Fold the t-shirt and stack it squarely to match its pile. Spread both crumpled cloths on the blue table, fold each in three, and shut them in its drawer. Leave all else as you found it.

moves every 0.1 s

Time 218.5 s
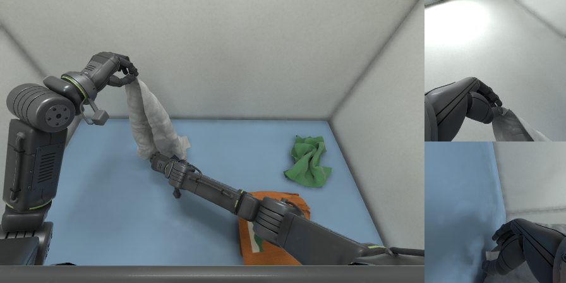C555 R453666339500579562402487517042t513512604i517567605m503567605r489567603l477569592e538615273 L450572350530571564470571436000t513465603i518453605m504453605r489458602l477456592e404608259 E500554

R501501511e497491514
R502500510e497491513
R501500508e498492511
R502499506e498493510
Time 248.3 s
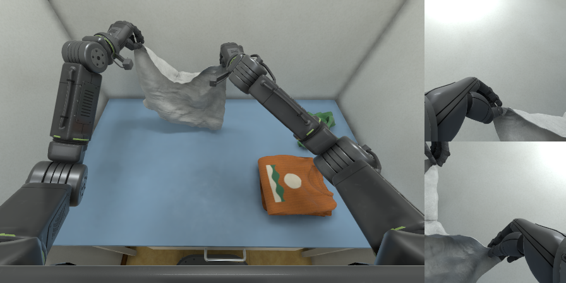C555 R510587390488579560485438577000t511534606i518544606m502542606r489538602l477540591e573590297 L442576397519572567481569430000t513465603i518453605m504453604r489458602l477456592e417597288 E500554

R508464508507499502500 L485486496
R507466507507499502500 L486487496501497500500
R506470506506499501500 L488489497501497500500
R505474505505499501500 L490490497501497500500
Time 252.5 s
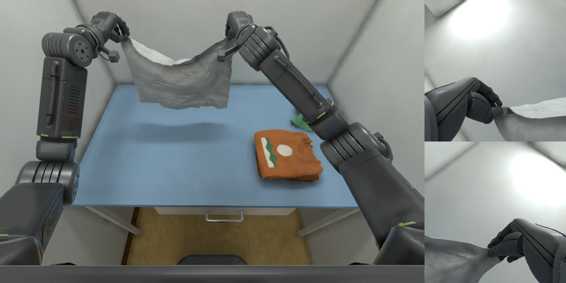C554 R513568397485570570485429569000t511534606i518544606m502542606r489538602l477540591e574583304 L434569397515570570485571431000t513465603i518453605m504453604r489458602l477456592e414595290 E500555

hold
hold
hold
hold
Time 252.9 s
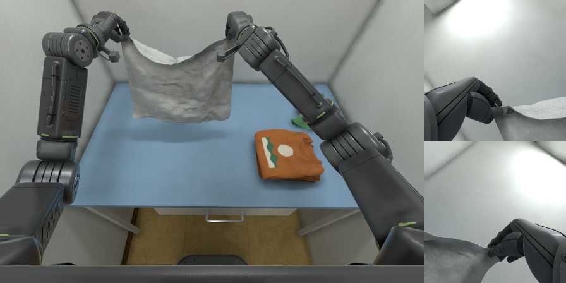C555 R513570396485571569485430570000t511534606i518544606m502542606r489538602l477540591e574583299 L434570396515571569485570431000t513465603i518453605m504453604r489458602l477456592e414595286 E500554

hold
hold
hold
hold
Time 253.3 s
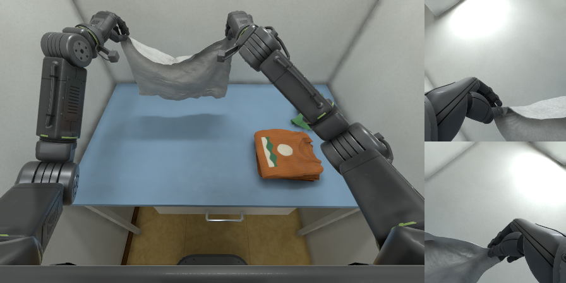C555 R513569396485571569485429569000t511534606i518544606m502542606r489538602l477540591e574583301 L434569396515571569485571431000t513465603i518453605m504453604r489458602l477456592e414595288 E500555

hold
hold
hold
hold
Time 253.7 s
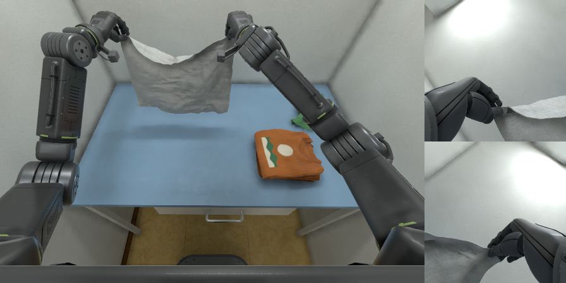C555 R513569395485571569485429569000t511534606i518544606m502542606r489538602l477540591e574583301 L434569396515571569485571431000t513465603i518453605m504453604r489458602l477456592e414595287 E500554

hold
hold
hold
hold
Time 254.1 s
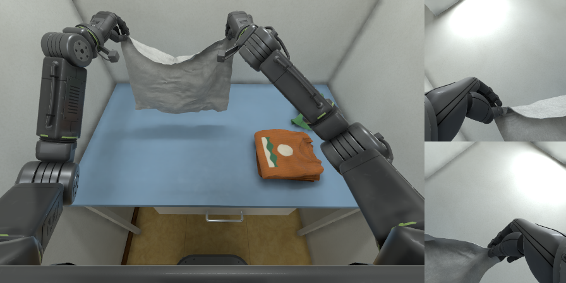C555 R513569395485571569485429569000t511534606i518544606m502542606r489538602l477540591e574583301 L434569396515571569485571431000t513465603i518453605m504453604r489458602l477456592e414595287 E500554

hold
R501500498 L501500498
R502505500 L499505500
R504512503 L498511503
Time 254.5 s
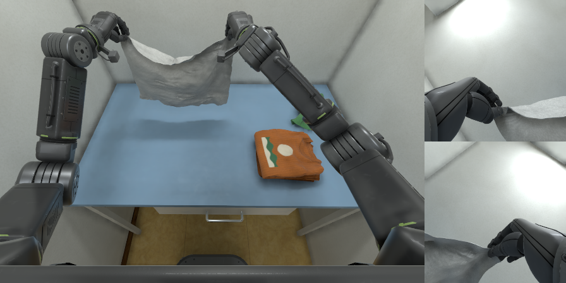C555 R513569395485571569485429569000t511534606i518544606m502542606r489538602l477540591e574583301 L434570396515571569485571431000t513465603i518453605m504453604r489458602l477456592e414595287 E500554

R506521506 L496521506
R508529509 L494529509
R509534510 L493534510
R510536511 L493536510
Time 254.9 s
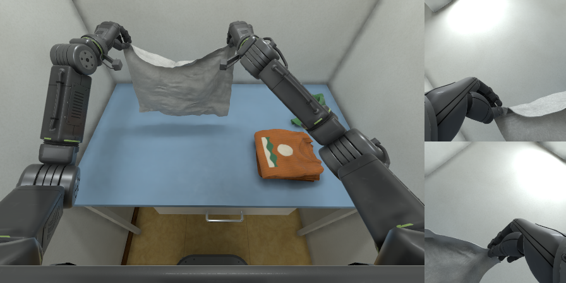C555 R515578398485571569485429569000t511534606i518544606m502542606r489538602l477540591e574587299 L432578398515571569485571431000t513465603i518453605m504453604r489458602l477456592e414597286 E500554

R510537511 L492536510
R510536511 L493535510
R508531509 L493530508
R507524506 L495524506
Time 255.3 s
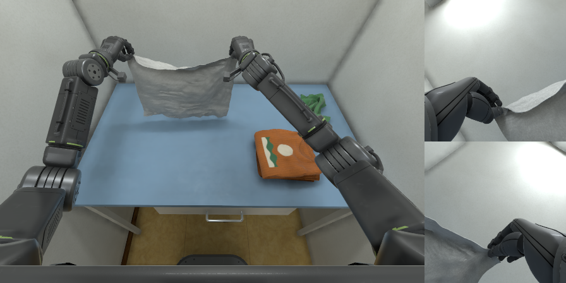C555 R518589402485571569485429569000t511534606i518544606m502542606r489538602l477540591e573591297 L430589402515571569485571431000t513465603i518453605m504453604r489458602l477456592e414597285 E500554

R504514503 L497514503
L499506501500499500500
R501502499
hold
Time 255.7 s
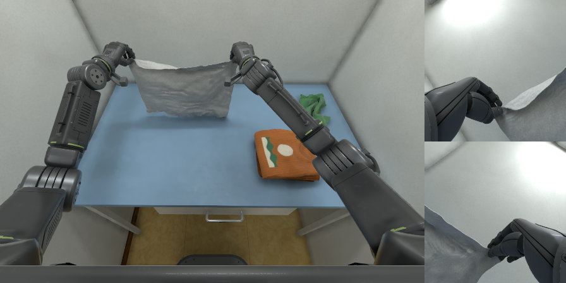C555 R519593403485571569485429569000t511534606i518544606m502542606r489538602l477540591e572592296 L429593403514571569485571431000t513465603i518453605m504453604r489458602l477456592e415598285 E500554

hold
R501499499 L501499498
hold
hold
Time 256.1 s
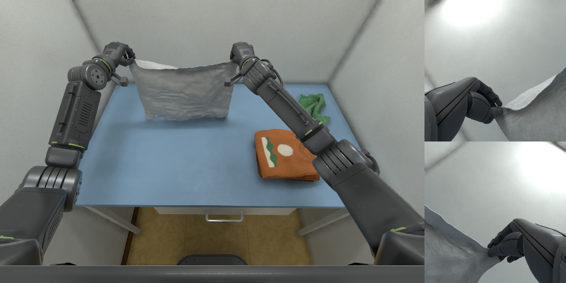C555 R519593404485571569485429569000t511534606i518544606m502542606r489538602l477540591e572592296 L429593403514571569486571431000t513465603i518453605m504453604r489458602l477456592e415598285 E500554

hold
hold
hold
hold
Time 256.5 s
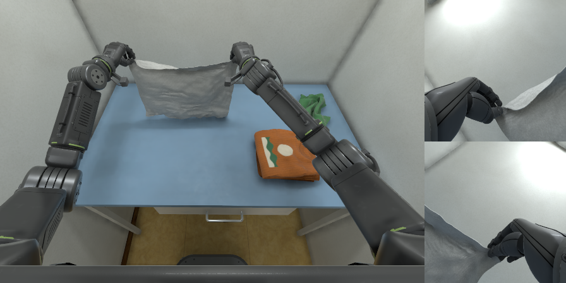C555 R519593404485571569485429569000t511534606i518544606m502542606r489538602l477540591e572592296 L429593403514571569486571431000t513465603i518453605m504453604r489458602l477456592e415598285 E500554

hold
hold
hold
hold
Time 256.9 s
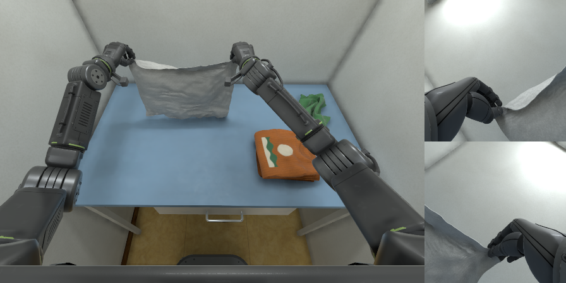C555 R519593404485571569485429569000t511534606i518544606m502542606r489538602l477540591e572592296 L429593403514571569486571431000t513465603i518453605m504453604r489458602l477456592e415598285 E500554

hold
hold
hold
hold
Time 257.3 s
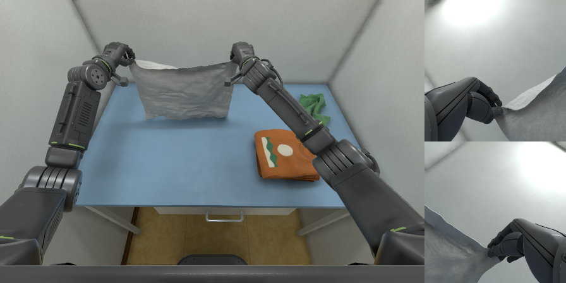C555 R519593404485571569485429569000t511534606i518544606m502542606r489538602l477540591e572592296 L429593403514571569486571431000t513465603i518453605m504453604r489458602l477456592e415598285 E500554

hold
hold
hold
hold
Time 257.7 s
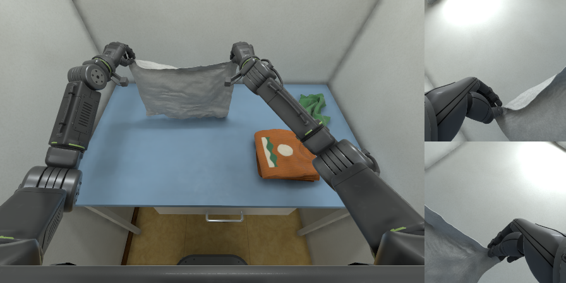C555 R519593404485571569485429569000t511534606i518544606m502542606r489538602l477540591e572592296 L429593403514571569486571431000t513465603i518453605m504453604r489458602l477456592e415598285 E500554

hold
R501501497 L501501497
R501504495 L500504495
R502508492 L500508492
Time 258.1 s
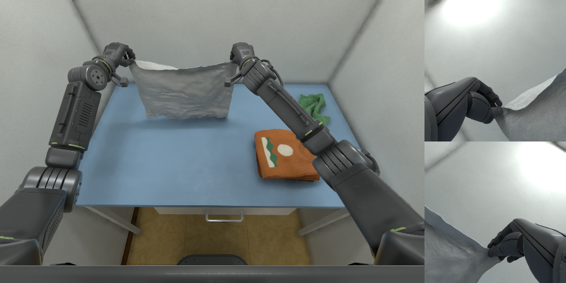C555 R519593403485571569485429569000t511534606i518544606m502542606r489538602l477540591e572593296 L429594403514571569486571431000t513465603i518453605m504453604r489458602l477456592e415598285 E500554

R502512489 L500511489
R502515487e505510491 L500515486
R502519484 L499518484
R503521482 L499522481
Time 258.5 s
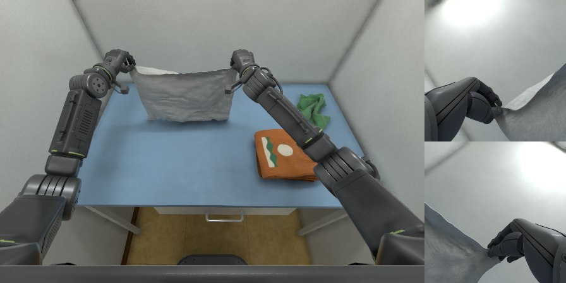C555 R519598400485571569485429569000t511534606i518544606m502542606r489538602l477540591e574596293 L428598399514571569486571431000t513465603i518453605m504453604r489458602l477456592e414601281 E500554

R503525479 L498524479
R503526477 L498526477
R502527476 L499526476
R502527475 L500526475
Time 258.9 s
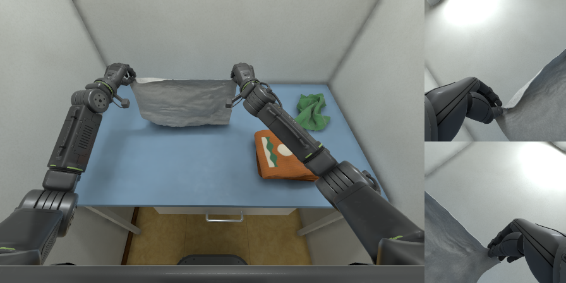C555 R520605394485571569485429569000t511534606i518544606m502542606r489538602l477540591e575602287 L428605394514571569486571431000t513465603i518453605m504453604r489458602l477456592e412606274 E500554

R502527475 L500527474
R501527474 L500526474
R501527474 L500526473
R500527473 L500526473
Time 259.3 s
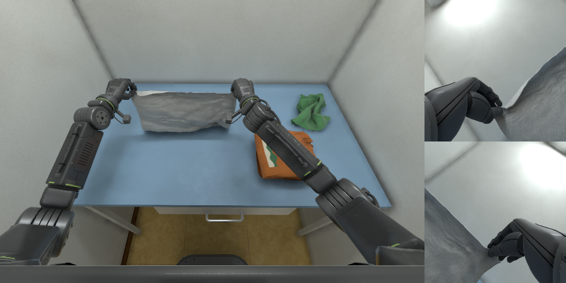C555 R520615385485571569485429569000t511534606i518544606m502542606r489538602l477540591e576609279 L427615385514571569486571431000t513465603i518453605m504453605r489458602l477456592e410610265 E500554

R500525473e502515476 L500526473
R500525472 L500525473
R501525472 L501525473
R501525472 L501525472
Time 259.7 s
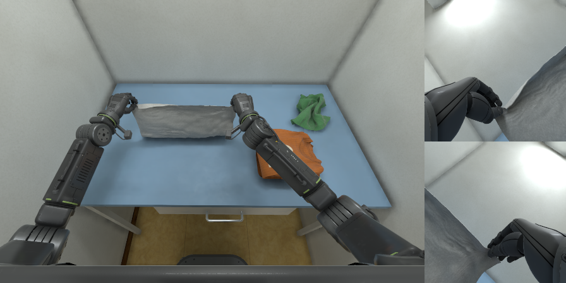C555 R520624377485571569485429569000t511534606i518544606m502542606r489538602l477540591e577614271 L427624377514571569486571431000t513465603i518453605m504453604r489458602l477456592e409613257 E500554

R501525472 L501524471
R500524472 L500524471
R500524471 L500523471
R501523471 L500523471
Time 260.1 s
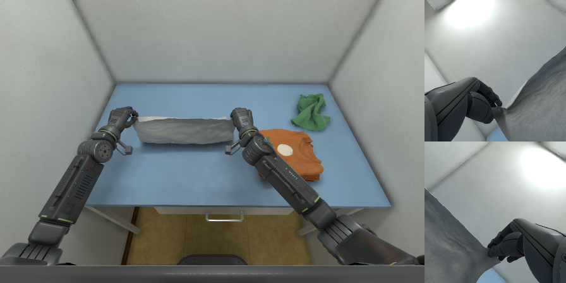C555 R520632368485571569485429569000t511534606i518544606m502542606r489538602l477540591e576619262 L427632368514571569486571431000t513465603i518453605m504453605r489458602l477456592e407614248 E500554

R501522472 L500522472
R501520473e497509474 L501520473
R501518476e497507477 L501518476
R500515479 L501515479
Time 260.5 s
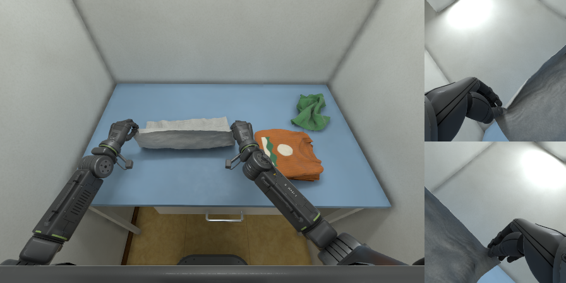C555 R520639360485571569485429569000t511534606i518544606m502542606r489538602l477540591e575622253 L427639360514571569486571431000t513465603i518453605m504453605r489458602l477456592e406615241 E500554

R500513482 L501512482
R500510486 L500509486
R501508489 L500507489
R501504493 L500504493
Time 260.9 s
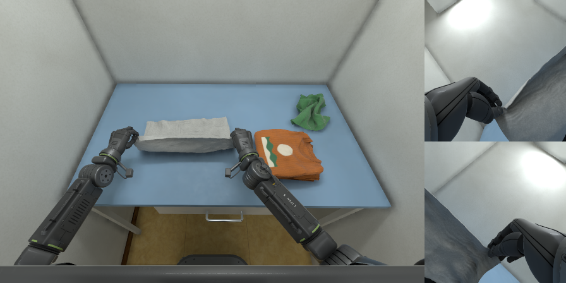C555 R520643355485571569485429569000t511534606i518544606m502542606r489538602l477540591e574624248 L427643355514571569486571431000t513465603i518453605m504453604r489458602l477456592e404614237 E500554

R501502496
hold
hold
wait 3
R501502496 L501501496
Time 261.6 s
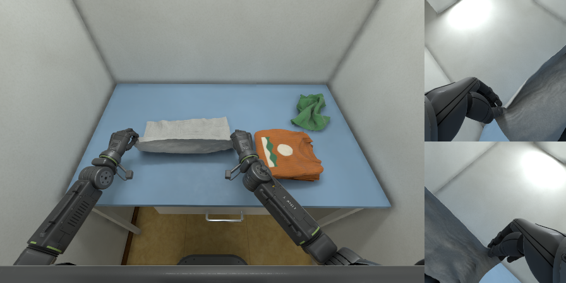C555 R520643354485571569485429569000t511534606i518544606m502542606r489538602l477540591e573624247 L427643354514571569486571431000t513465603i518453605m504453605r489458602l477456592e404614236 E500554

R501504493 L501504493
R501508488 L501508488
R501511484 L500511484
R500515479 L500515479
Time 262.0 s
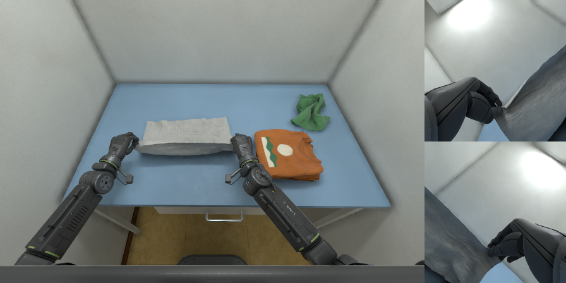C555 R520646352485571569485429569000t511534606i518544606m502542606r489538602l477540591e572625243 L427646351514571569486571431000t513465603i518453605m504453604r489458602l477456592e404614234 E500554

R500519475 L500518475
R501521471e487504468 L500520472
R501522469e486503467 L500521470
R501522468e491501469 L500521468
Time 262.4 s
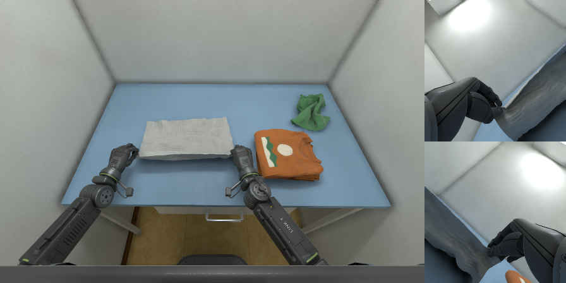C555 R520653342485571569485429569000t511534606i518544606m502542606r489538602l477540591e569626234 L427653342514571569486571431000t513465603i518453605m504453605r489458602l477456592e402612229 E500554

R500521468e498499473 L500521468m500504499e492492484
R501520468 L500520468
R501519467 L500519468l500501500
R501518467 L501518467t501489496
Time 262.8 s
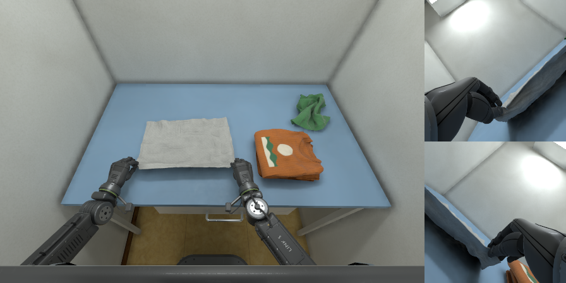C555 R520659332485571569485429569000t511534606i518544606m502542606r489538602l477540591e568625225 L427659332514571569486571431000t513465603i518453605m504453605r489458602l477456592e400610224 E500554

R501517466499500500500 L501516466499500500500
R501516466498500500500 L501516466498500501500
R501515465 L501515466r500501500
R500514466498500499500 L500514466497501501500
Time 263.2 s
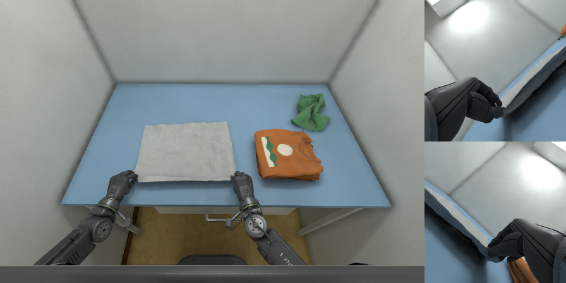C555 R520665321485572568485430570000t511534606i518544606m502542606r489538602l477540591e572623220 L427665321514572568485570430000t513465603i518453605m504453605r489458602l477457592e399608218 E500554

R501513467498500499500 L500513467
R501512471497500499500 L500511470497500500500
R501510475 L501510475
R501507480 L501507480
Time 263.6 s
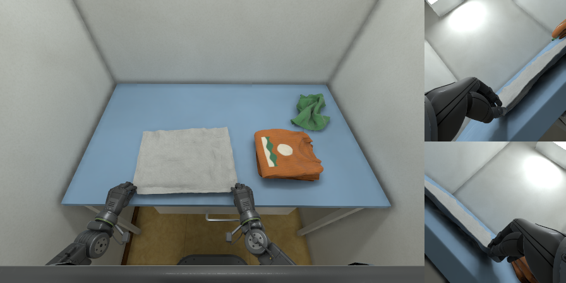C555 R520668312486574566485432572000t511534606i518544606m502542606r489538602l477540591e575622215 L427668312514574566485568428000t513465603i518453605m504453605r489459602l477457592e399605213 E500554

R500505485499499500500 L501505485499500501500
R500503490
hold
hold
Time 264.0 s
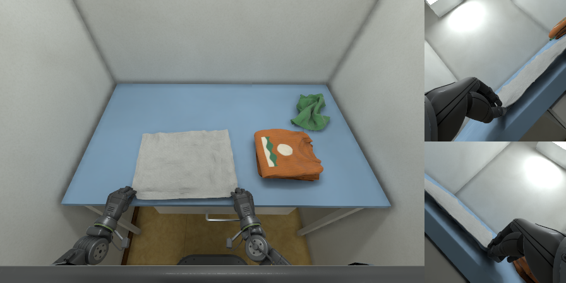C555 R520669309486574566484433572000t511534606i518544606m502542606r489538602l477540591e576621214 L427669309514574566485567427000t513465603i518453605m504453605r489459602l477457592e399605211 E500554

R501500500
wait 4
R501500501 L500500500
hold
hold
hold
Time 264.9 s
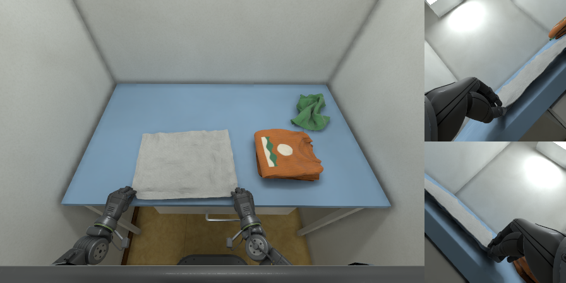C555 R520670309486574565484433572000t511534606i518544606m502542606r489538602l477540591e576621214 L427670309514574566484567427000t513465603i518453605m504453605r489459602l477457592e399605211 E500554

hold
Rt503516495i499491497m501496498r500501501l500501501 Lt501491497i499506498m500503499r500499500l500499500
Rt502505498i500502500m501504499r500508501l498507501 Lt500500499i499500499m500497499r500493500l500496500
Rt501489500i500510500m501512499r499514501l499515501 Lt500511501i500492500m500491500r500487500l499487500
Rt501487499i500514500m501515499r500517500l500517500 Lt500514501i500489500m500490500r500484501l500485500
Rt501486498i499512498l501512500 Lt500514502r501490500l500489500
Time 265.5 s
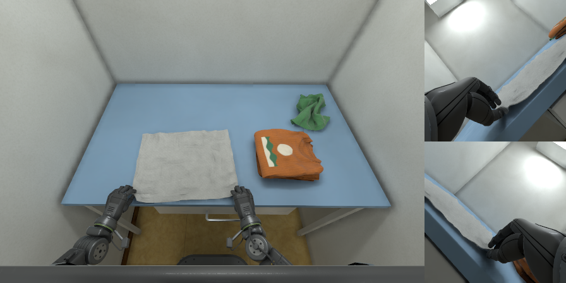C555 R520670309486574565484433572010t512528606i518550606m503552605r488551603l475553593e576621214 L427670309514574566484567427013t513472604i518447605m504446605r489448602l476446592e399605211 E500554

Rt501492499i500508499r501507499l501505499 Lt500507500r501494500l501494499
Rl501503499 Lr500498499
Ri500501500 Lt499503500
Rt500497500r500501500 Ll500499500
